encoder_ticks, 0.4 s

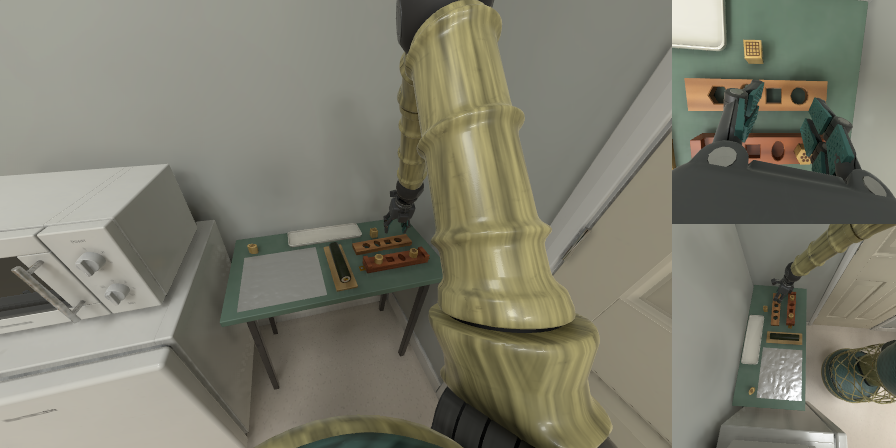R joints 142 14 -36 111 -131 17 -49, 643 -638 835, 29 -18 -94, -52 -85 0, 60. Torso joints 512. Head -31 35. Camera 125 -46 1377, 70 -42 -58, -51 -86 0
3668,2206,1642,3306,557,2237,1495,60,512,1697,2450

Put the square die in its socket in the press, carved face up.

3613,2219,1692,3200,517,2297,1430,60,512,1699,2449
